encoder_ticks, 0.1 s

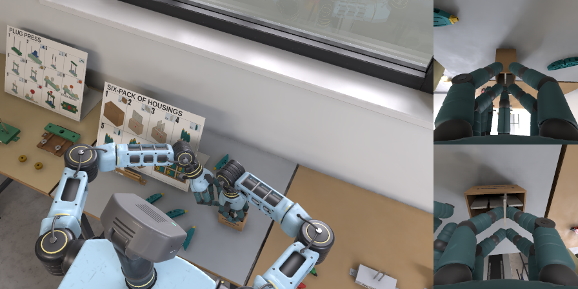R joints 81 32 -86 99 -100 96 -16, 459 -110 89, -1 -11 -99, -12 -99 11, 0, tips 19 -8 131, 19 6 131, -19 6 130, -19 -6 130. L joints 89 26 -100 86 -68 56 45, 489 -29 96, -7 -51 -86, 99 -12 -1, 7, tips 19 12 131, 19 -11 131, -19 -12 131, -19 12 131. Torso joints 714. Base. Camera -229 -246 1290, 61 18 -77, 31 -95 2
2966,2408,1064,3176,912,3139,1867,0,19,-8,131,19,6,131,-19,6,130,-19,-6,130,3061,2338,907,3026,1272,2685,2562,7,19,12,131,19,-11,131,-19,-12,131,-19,12,131,714,0,0,2048

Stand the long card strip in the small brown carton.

2960,2403,1058,3169,904,3135,1867,0,19,0,127,19,-8,124,-19,-6,125,-19,6,125,3074,2355,916,3035,1283,2704,2558,7,19,11,131,19,-11,131,-19,-12,131,-19,12,131,714,0,0,2048
